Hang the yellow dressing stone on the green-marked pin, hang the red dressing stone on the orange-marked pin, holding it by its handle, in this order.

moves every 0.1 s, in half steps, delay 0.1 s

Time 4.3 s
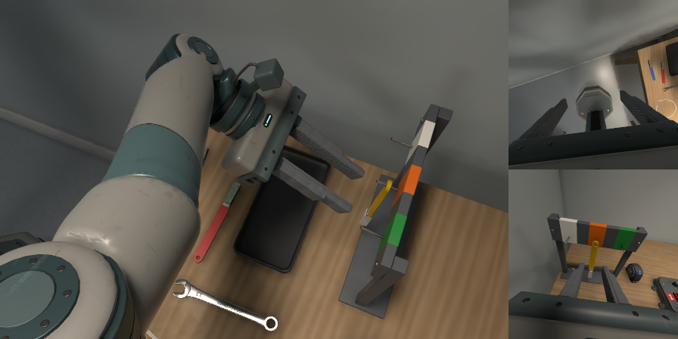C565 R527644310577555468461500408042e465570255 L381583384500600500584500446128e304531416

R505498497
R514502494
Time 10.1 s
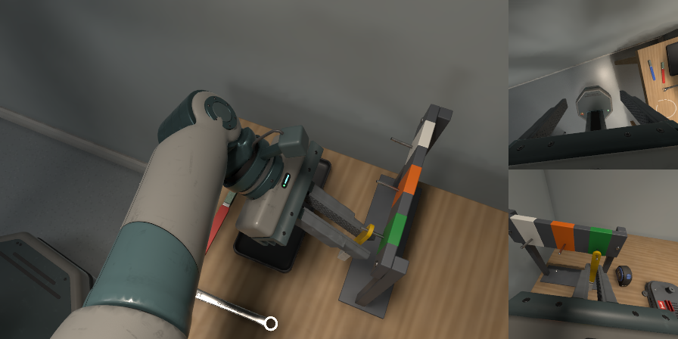C565 R531647292574560470462500407015e462575235 L381583384500600500584500446128e304531416

R506498495
R501498498499500498500
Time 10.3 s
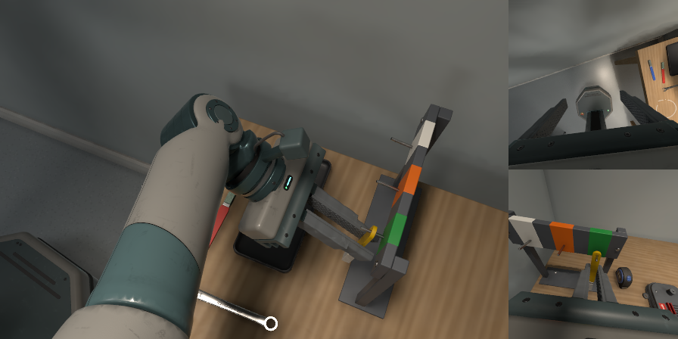C565 R532647291575558470462500407015e462575235 L381583384500600500584500446128e304531416

hold
R496496499
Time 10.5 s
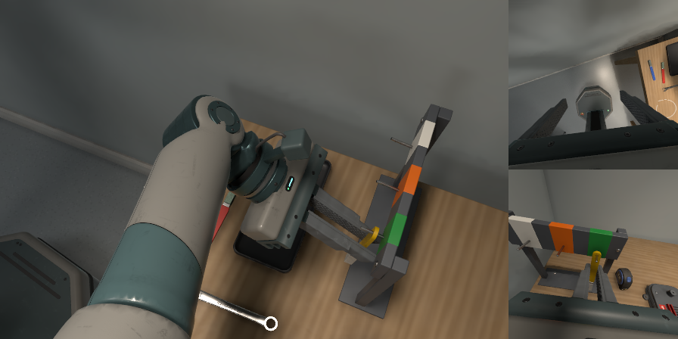C565 R532647291576558469462500407015e462575235 L381583384500600500584500446128e304531416

hold
hold
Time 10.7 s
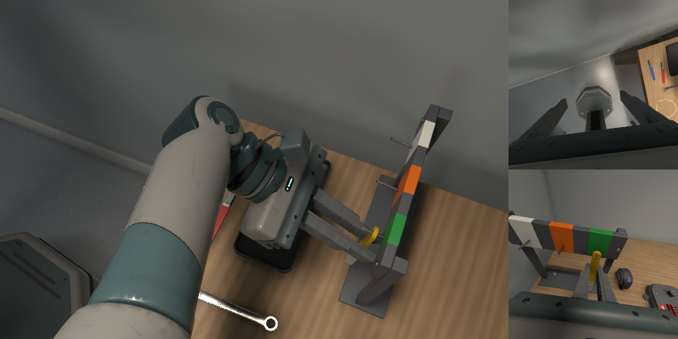C565 R532647291576557469462500407015e462575235 L381583384500600500584500446128e304531416

R498496499500500500527
hold
hold
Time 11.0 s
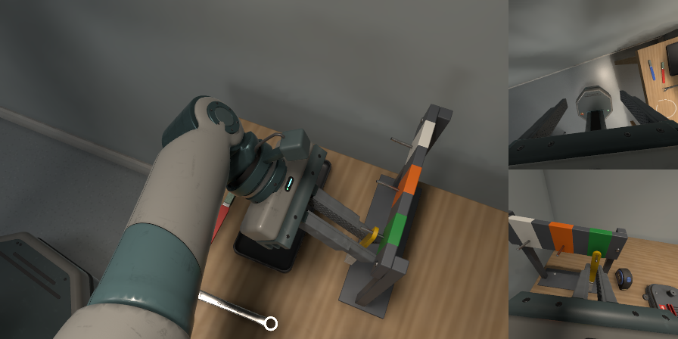C565 R532647291576558469462500407038e462575235 L381583384500600500584500446128e304531416

hold
hold
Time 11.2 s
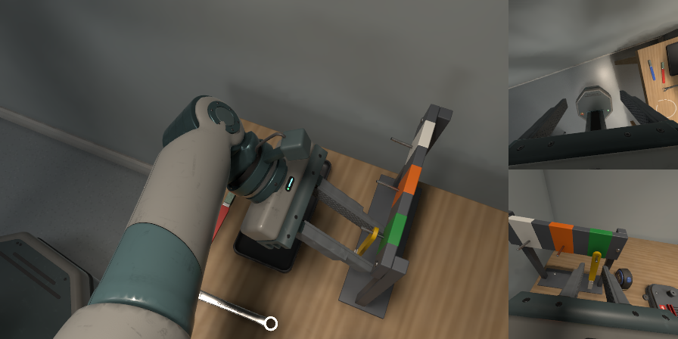C565 R532647291576558469462500407042e462575235 L381583384500600500584500446128e304531416

hold
R489496501
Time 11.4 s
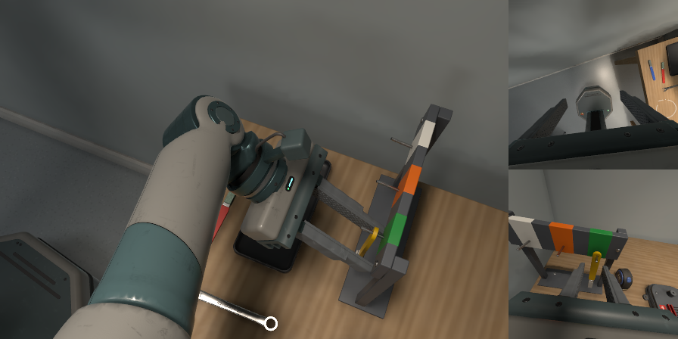C565 R532647291576558469462500407042e462575235 L381583384500600500584500446128e304531416

R482494505
R468492511498496499500
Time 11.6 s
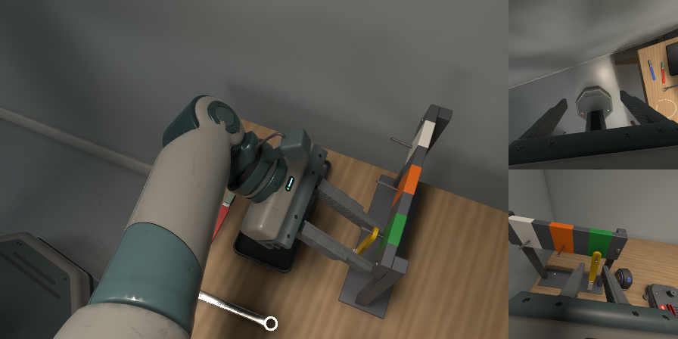C565 R532647291576558469462500407042e462575235 L381583384500600500584500446128e304531416

R456490516495492503500
R442488521485482510500
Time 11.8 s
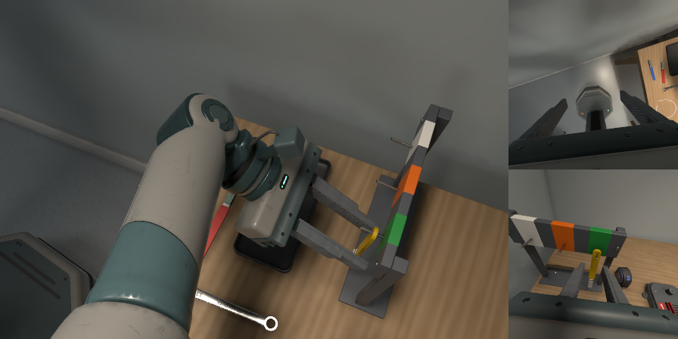C565 R530647292576557469463500407042e462575235 L381583384500600500584500446128e304531416

R433488524472468517500
R431492524457448527500
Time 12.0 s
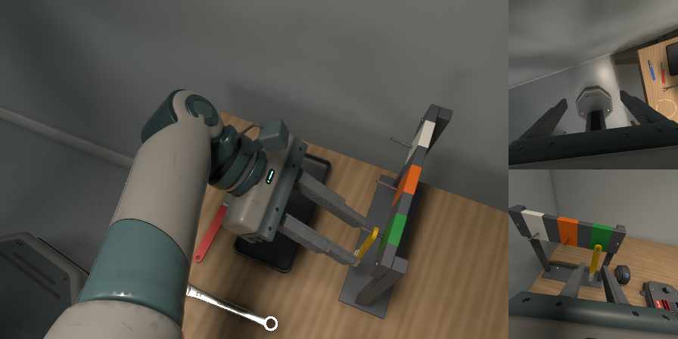C565 R525646294576558471467496406042e462575235 L381583384500600500584500446128e304531416

R433496522444432534500
R436498521433418537500e489492472
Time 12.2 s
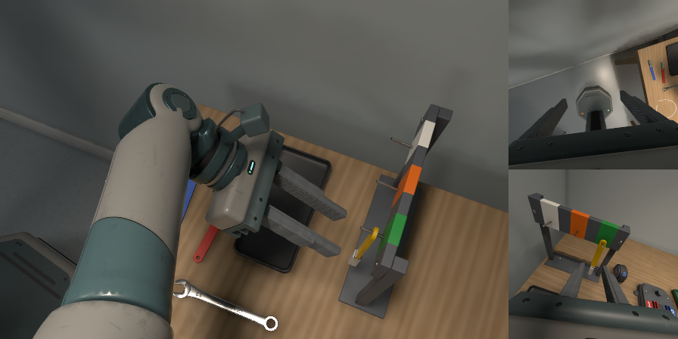C565 R518645297575561476486479403042e461574232 L381583384500600500584500446128e304531416

R436500521429408538500
R438502520427402535500
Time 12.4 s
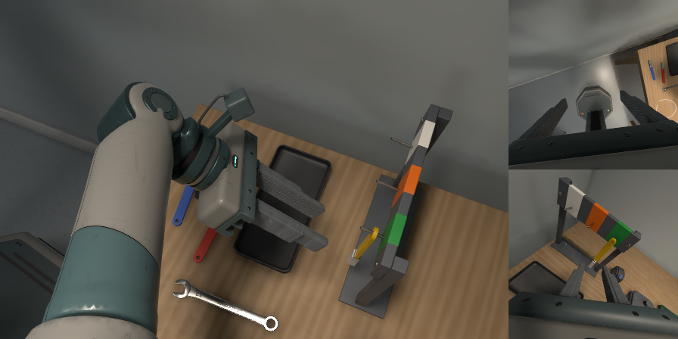C565 R513645299573566482514460410042e460574229 L381583384500600500584500446128e304531416

R441504518430398534500
R443506519432396528500
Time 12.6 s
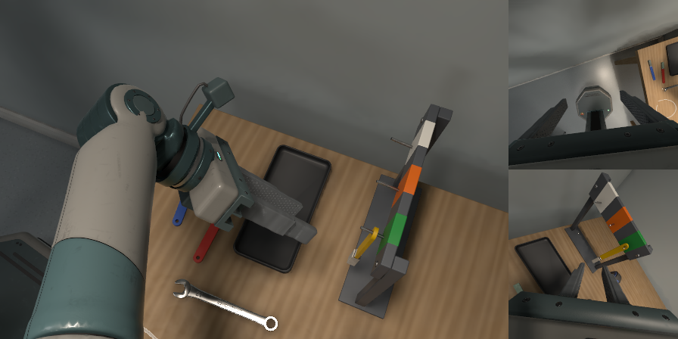C565 R508646300570570488543445429042e458574226 L381583384500600500584500446128e304531416

R443506519435392525500
R445508517436390519500
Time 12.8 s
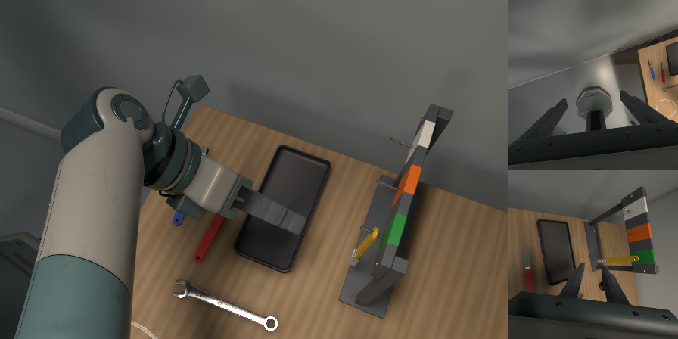C565 R504646302567574493562439450042e458575224 L381583384500600500584500446128e304531416

R446510516439388516500
R448514514443386511500
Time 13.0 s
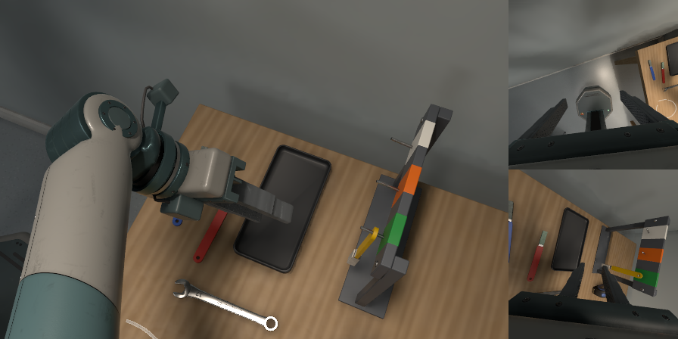C565 R499647303563578500577438486042e456575220 L381583384500600500584500446128e304531416

R451516513446384507500
R454518514449382502500
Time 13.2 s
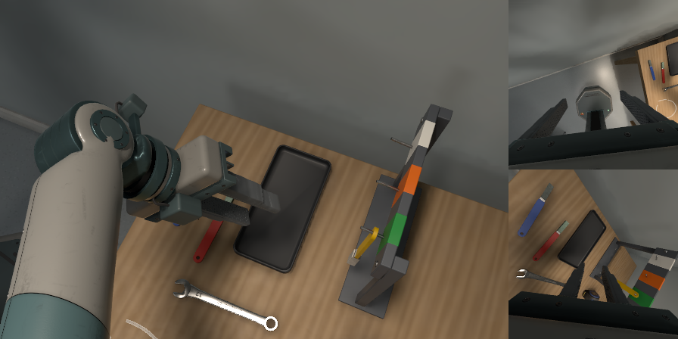C565 R495648305559581507578442523042e454577217 L381583384500600500584500446128e304531416

R457518513452382499500
R459520511456382494500e476518462
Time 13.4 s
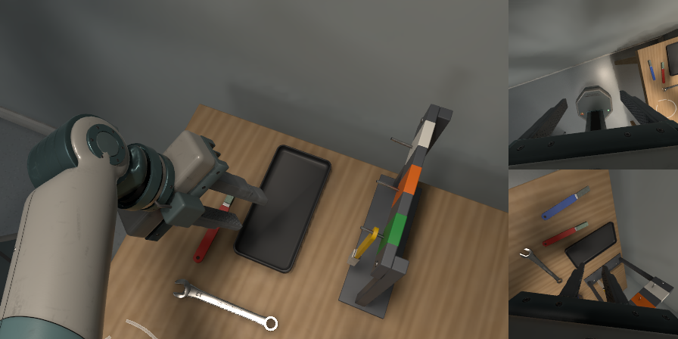C565 R490651307552584516559451565042e452578212 L381583384500600500584500446128e304531416

R460522509459382490500e477520464
R462524510464382488500e478520462
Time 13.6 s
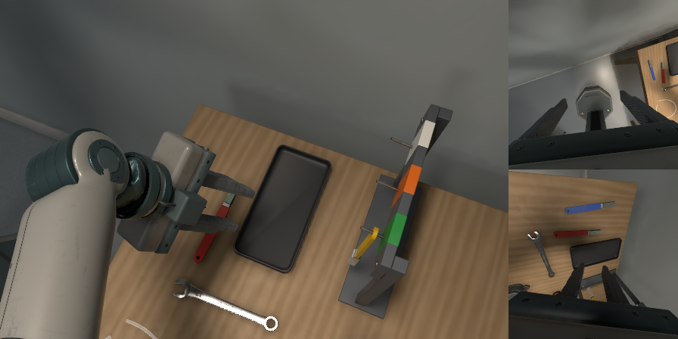C565 R487653307547586522531461587042e449580208 L381583384500600500584500446128e304532416

R464524508467382484500
R467526507473384480500
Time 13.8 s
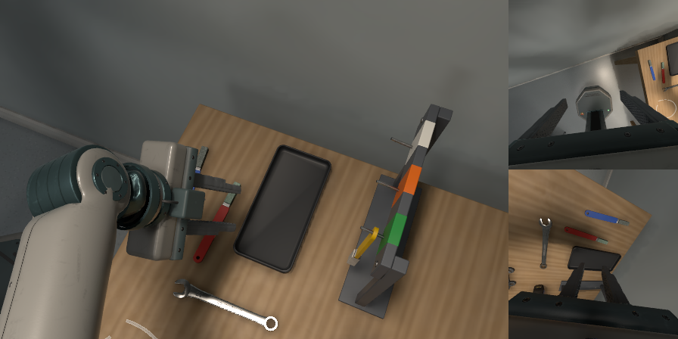C565 R484655308541587528496471595042e447582205 L381583384500600500584500446128e304532416

R467526507476386476500
R469530506480392476500
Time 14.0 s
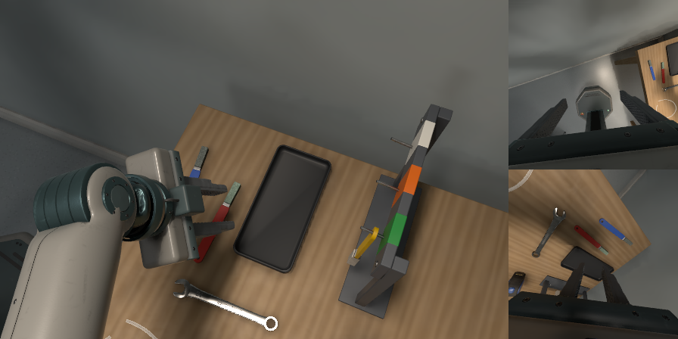C565 R481658309535587534462480590042e446582203 L381583384500600500584500446128e304532416

R472536504482400474500e489506487
R476540504488416478500
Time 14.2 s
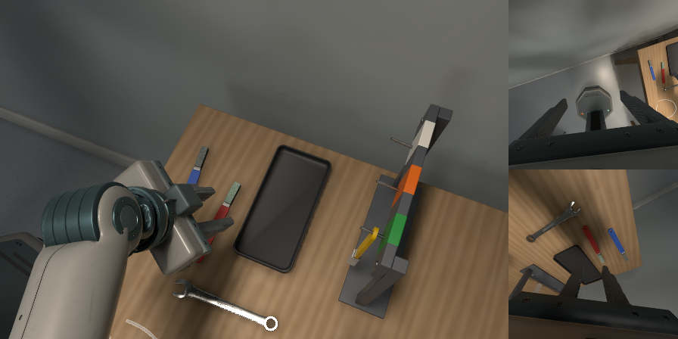C565 R479661310529587539434489574042e444582201 L381583384500600500584500446128e304532416

R480540503492436483500
R487534501495458488500
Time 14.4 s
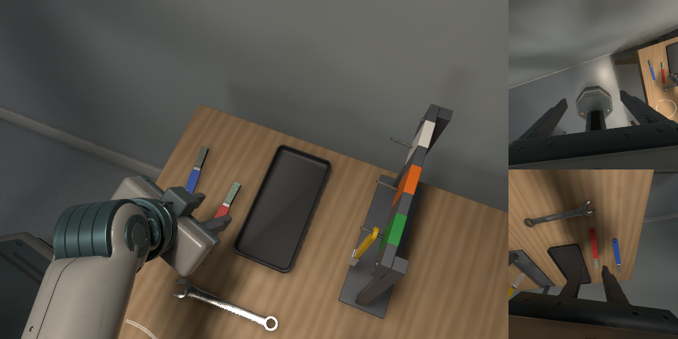C565 R477664310525587543417496555042e444583201 L381583384500600500584500446128e304532416

R492526500e509488511
R496516499499492498500
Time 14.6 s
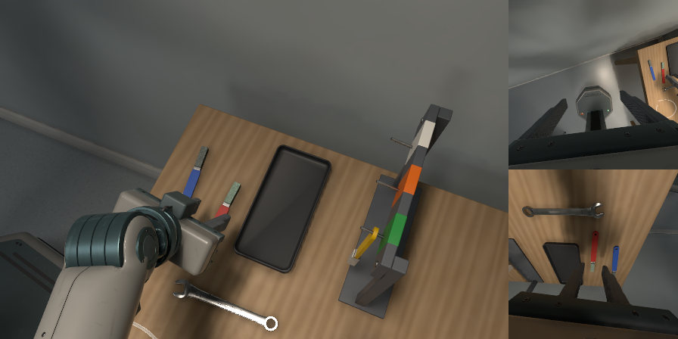C565 R476667310523587545412499547042e444583201 L381583384500600500584500446128e304532416

R496506501
hold
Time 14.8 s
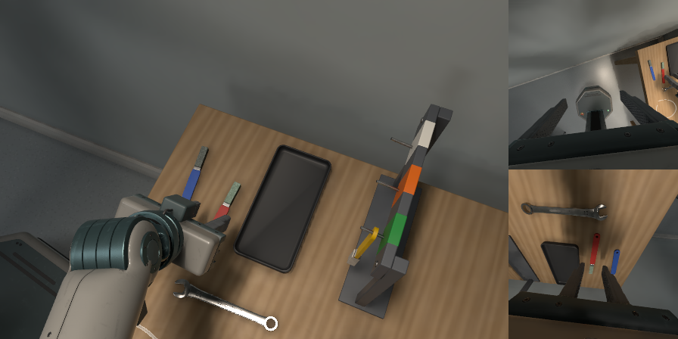C565 R476669310522587545410500544042e445582201 L381583384500600500584500446128e304531416

hold
hold
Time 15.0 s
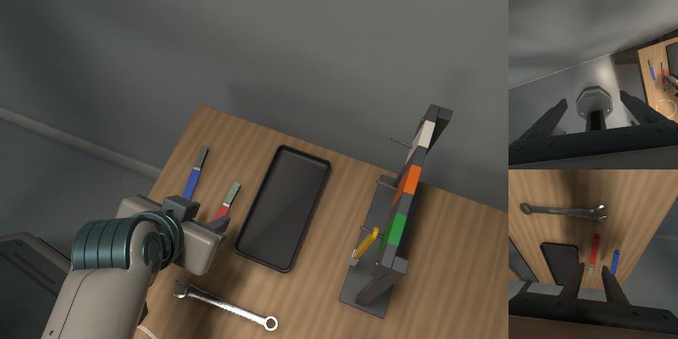C565 R476669310522587545410500544042e445581202 L381583384500600500584500446128e304531416

R498506499
R500516500
R501532498
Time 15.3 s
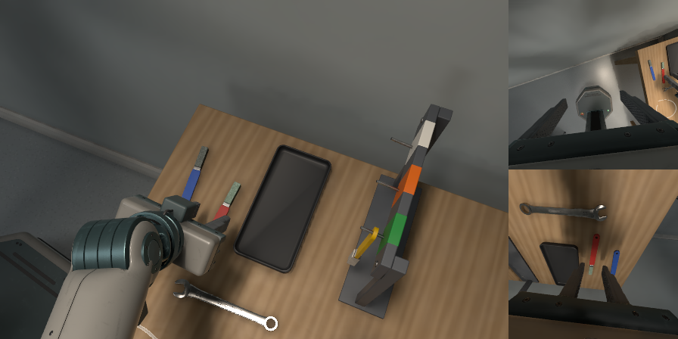C565 R476670310522587545410500544042e445581202 L381583384500600500584500446128e304531416

R502542499
R501546498
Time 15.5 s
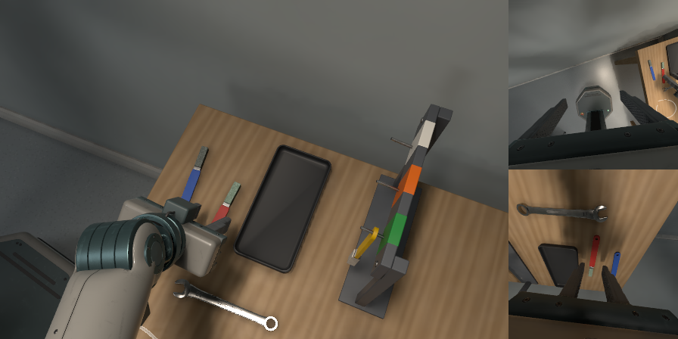C565 R476672310522587545410500544042e446581203 L381583384500600500584500446128e304531416

R500540500
R499528498
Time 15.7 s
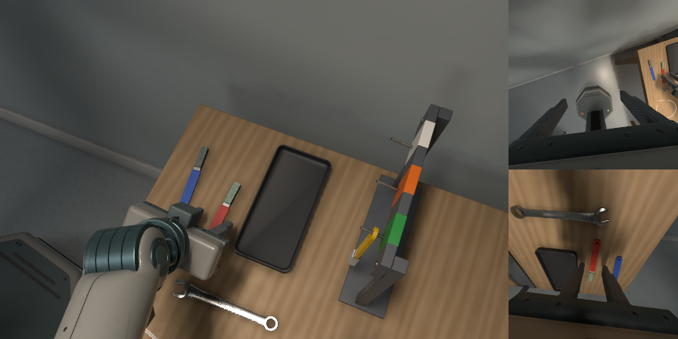C565 R477676310522587545410500544042e447581205 L381583384500600500584500446128e304531416

R498516499
hold
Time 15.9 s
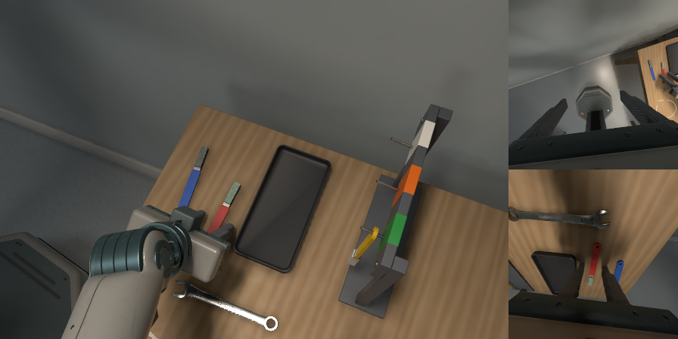C565 R477680310522587545410500544042e448581206 L381583384500600500584500446128e304531416

hold
hold
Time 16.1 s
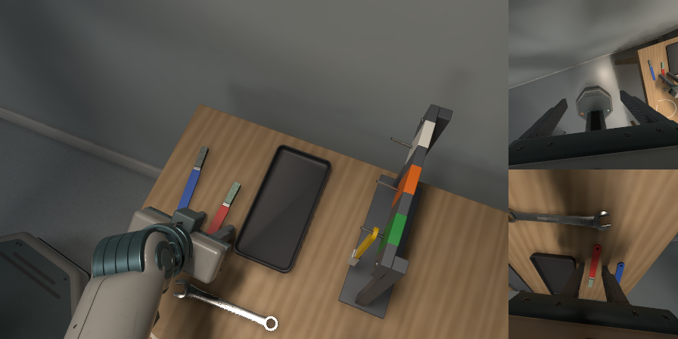C565 R477681310522587545410500544042e448581207 L381583384500600500584500446128e304531416

R498498499500500500460
R498498499500500500460
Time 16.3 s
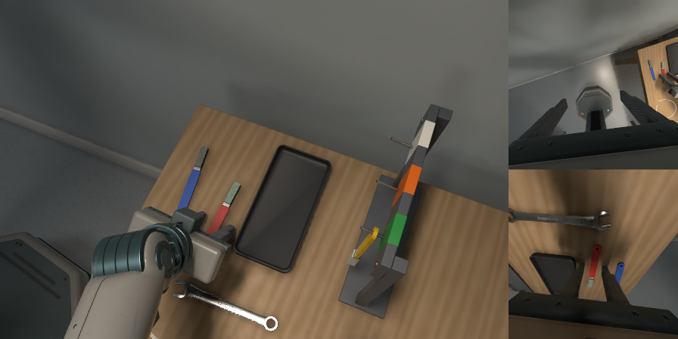C565 R477681310522587545410500544042e448581207 L381583384500600500584500446128e304531416

R498496499500500500460
R496496499
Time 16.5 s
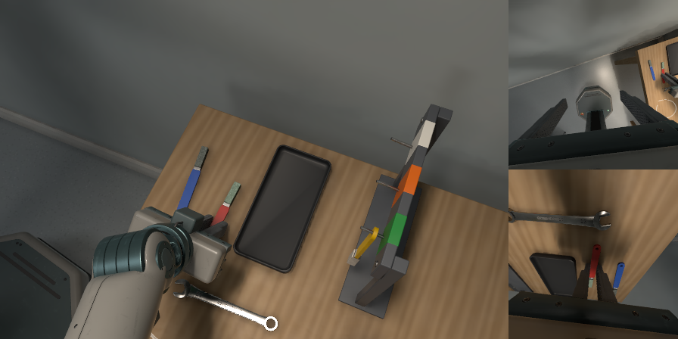C565 R477681310522587545410500544015e448581207 L381583384500600500584500446128e304531416

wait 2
R498492499
R498484499
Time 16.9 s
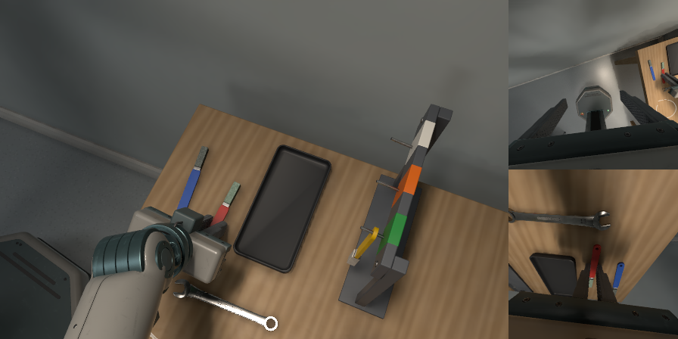C565 R477681310522587545410500544015e448581207 L381583384500600500584500446128e304531416

R498472499502506501500
R498458501503512503500
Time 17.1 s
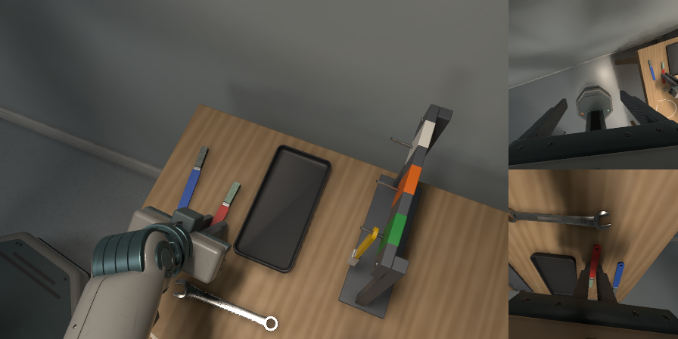C565 R477679310522587545410500544015e448581206 L381583384500600500584500446128e304531416

R501446504504530507500
R502436507507548512500
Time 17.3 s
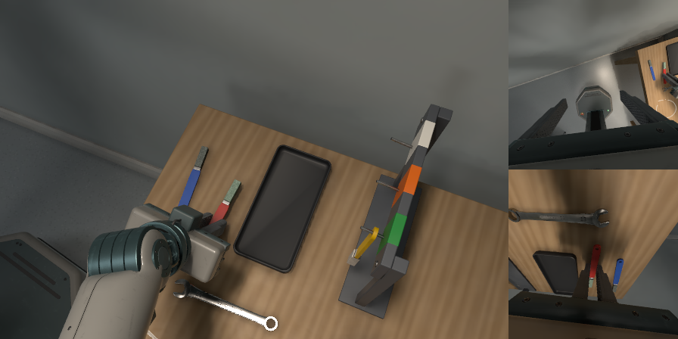C565 R477676310523587545412498548015e447581204 L381583384500600500584500446128e304531416

R505434510510572517500
R509434511514590523500
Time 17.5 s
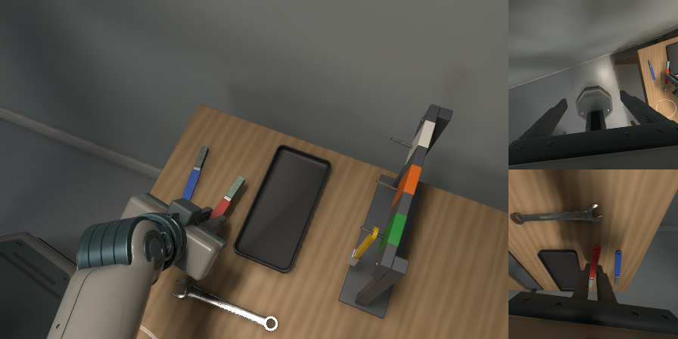C565 R477672311525587543418495557015e447581204 L381583384500600500584500446128e304531416

R511436513518604524500
R513440514522610523500
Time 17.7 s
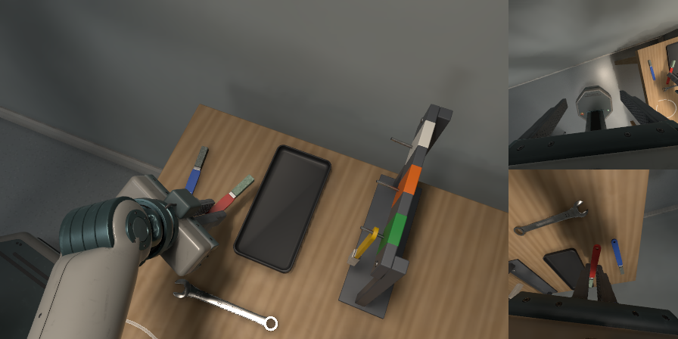C565 R478666312530587539435488575015e447580205 L381583384500600500584500446128e304531416

R515442515527614520500
R517446513530614519500
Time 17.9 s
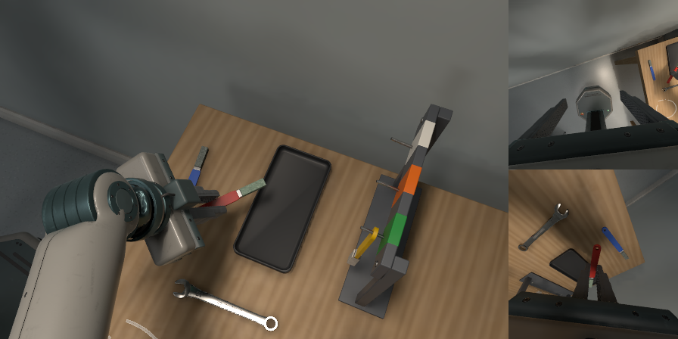C565 R479661313536587534464479591015e449580208 L381583384500600500584500446128e304531416

R519448512533616516500
R522452510537616510500
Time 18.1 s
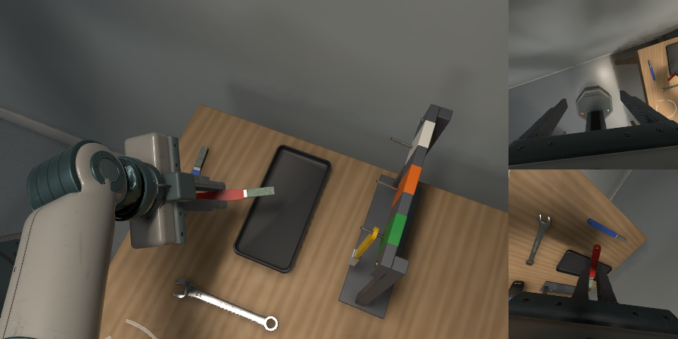C565 R481655314543586527507467594015e453578215 L381583384500600500584500446128e304531416

R525456507541616508500
R529460506545618503500
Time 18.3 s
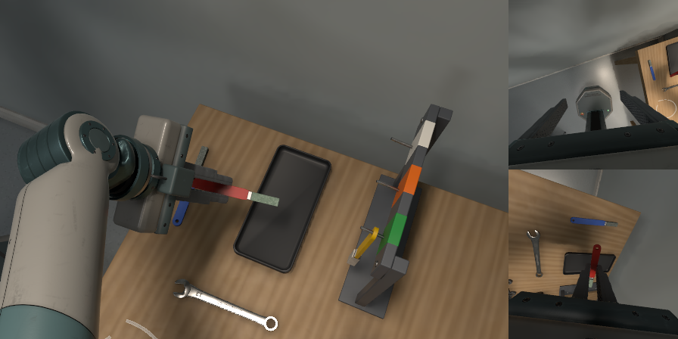C565 R484651315548585520540458582015e456577220 L381583384500600500584500446128e304531416

R534462504550618500500e526486562
R539468503552618494500e524486567
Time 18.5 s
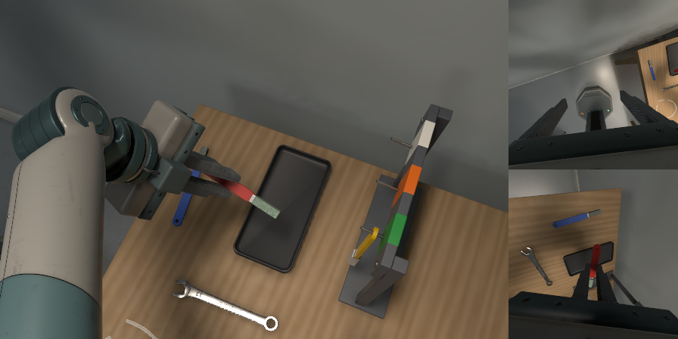C565 R486649316552584515560451564015e457576222 L381583384500600500584500446128e304531416

R541472501555616489500e522488562
R546480501558614486500e520492560
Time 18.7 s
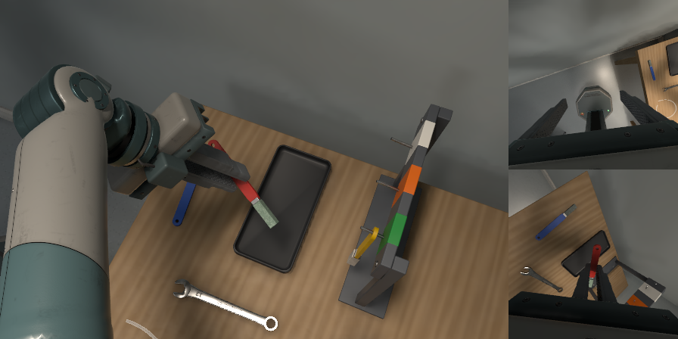C565 R490646316558581507578442522015e460575230 L381583384500600500584500446128e304531416

R550482500561610482500
R553488497564608479500
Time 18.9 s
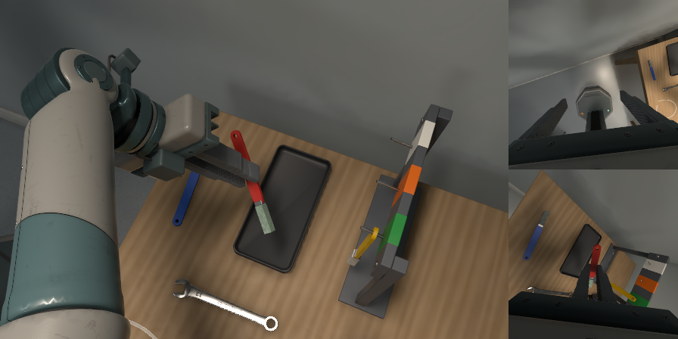C565 R494644316563578500577438484015e462574235 L381583384500600500584500446128e304532416

R556492495566606473500
R560496494570604468500
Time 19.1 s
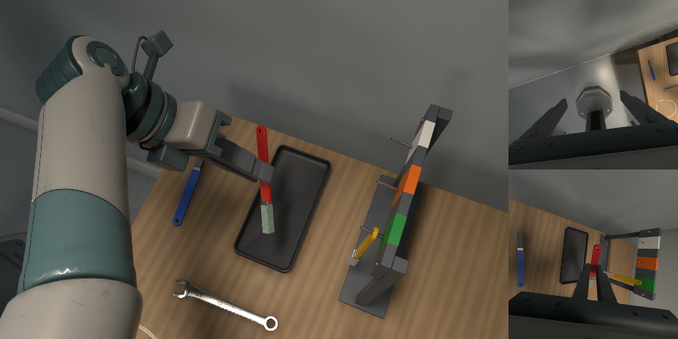C565 R498643316566575495567439458015e462575237 L381583384500600500584500446128e304532416

R562500493571602464500
R563504491574598461500e510518553
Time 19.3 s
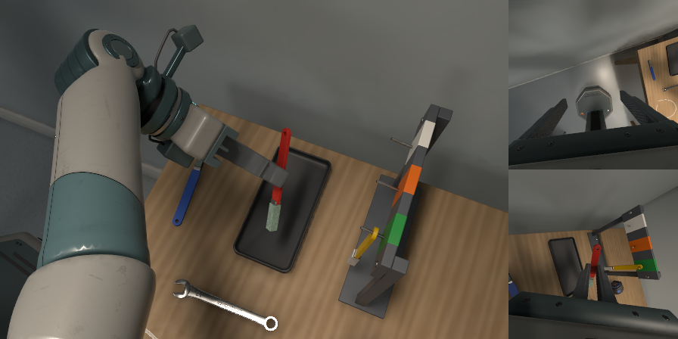C565 R505643315570570486536448422015e464577243 L381583384500600500584500446128e304531416

R563504489570590460500
R564504487563578462500
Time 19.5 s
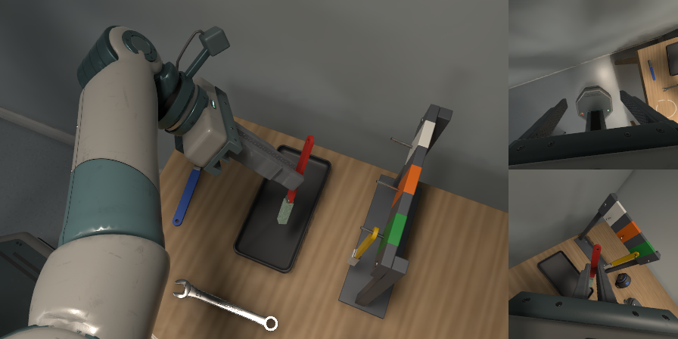C565 R509644315572566481512460409015e464578245 L381583384500600500584500446128e304531416

R558502487551562467500
R551502488539546474500
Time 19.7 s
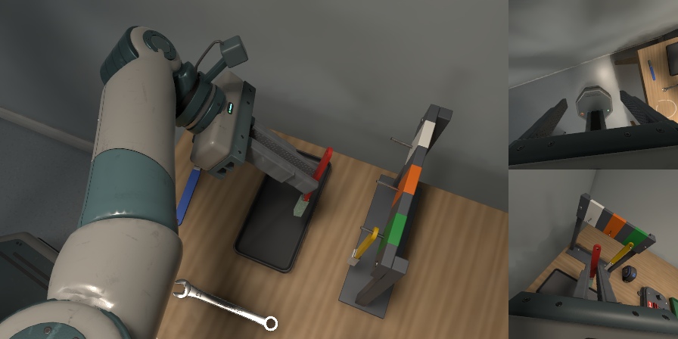C565 R517645313575561473479483404015e465580250 L381583384500600500584500446128e304531416

R539500488524530482500
R526498491513516489500
